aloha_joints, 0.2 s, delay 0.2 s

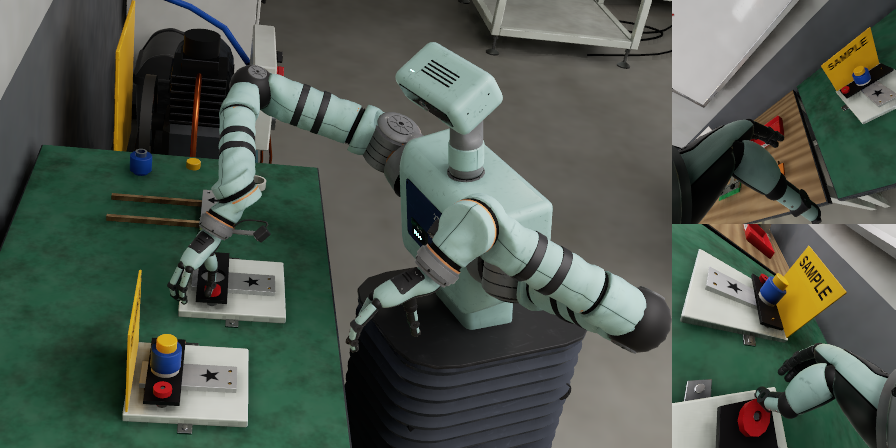R joints 108 59 -95 111 -133 59 -129, 550 -81 53, 0 -1 -100, 92 39 -1, 33, tips 29 21 102, 18 67 105, 4 67 105. L joints 106 115 -62 114 131 -95 57, 438 402 290, 0 0 -100, -100 0 0, 81, tips 13 10 103, 18 -89 104, 3 -90 105. Torso joints 173. Base. Camera 1065 1371 1121, -41 -76 -50, -91 40 13
[1.849, 2.009, -1.078, 1.984, 2.283, -1.655, 0.994, 1.00, 0.013, 0.010, 0.103, 0.018, -0.089, 0.104, 0.003, -0.090, 0.105, 1.878, 1.033, -1.659, 1.944, -2.319, 1.038, -2.255, 0.41, 0.029, 0.021, 0.102, 0.018, 0.067, 0.105, 0.004, 0.067, 0.105, 0.173, 0.000, 0.000, 0.000]

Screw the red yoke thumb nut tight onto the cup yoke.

[1.850, 2.024, -1.079, 1.988, 2.289, -1.650, 0.984, 1.00, 0.013, 0.010, 0.103, 0.018, -0.089, 0.104, 0.003, -0.090, 0.105, 1.872, 1.103, -1.659, 2.083, -2.338, 1.001, -2.285, 0.55, 0.004, 0.009, 0.104, 0.018, 0.067, 0.105, 0.004, 0.067, 0.105, 0.173, 0.000, 0.000, -0.001]
